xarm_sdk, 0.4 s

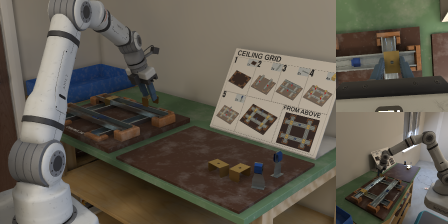R 617 294 960, 36 4 -93, 11 -99 0, 34. Camera -336 -1066 1471, 57 75 -33, 79 -61 -3
arm.set_servo_cartesian([617.2, 294.0, 960.3, 179.7, -21.1, 6.3])
arm.set_gripper_position(261)

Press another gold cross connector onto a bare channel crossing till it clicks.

arm.set_servo_cartesian([615.2, 302.3, 954.1, 180.0, -21.1, 6.4])
arm.set_gripper_position(0)
